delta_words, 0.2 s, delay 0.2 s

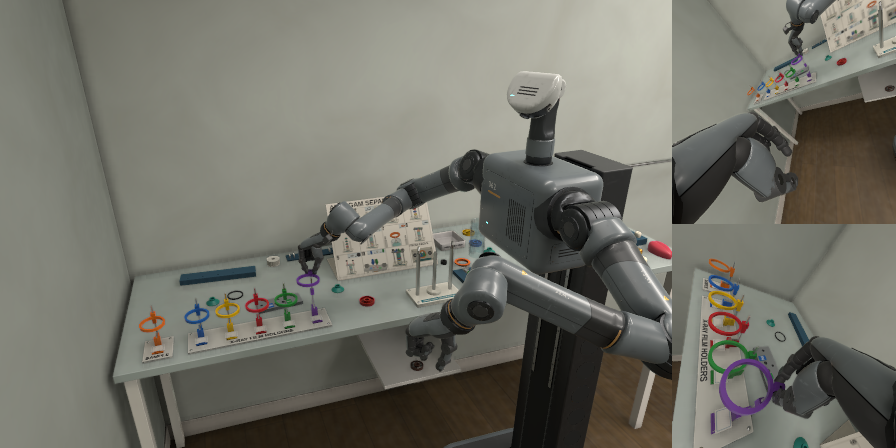R -112 742 1363, -5 100 -3, -88 -3 48, 0, tips 17 35 123, 24 57 125, 6 45 63, -14 43 57. L 160 646 791, 0 100 0, 77 0 -64, 13, tips 17 -26 123, 25 -67 125, 6 -44 75, -13 -41 67. Base. Camera 1754, -2 40 92, 100 4 0

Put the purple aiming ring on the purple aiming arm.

R down 1 away 1 ccw 4t509528487i498472486m500500500r500500500 L right 0 close 1t500500500i500500500m500500500r500500499 B500500500
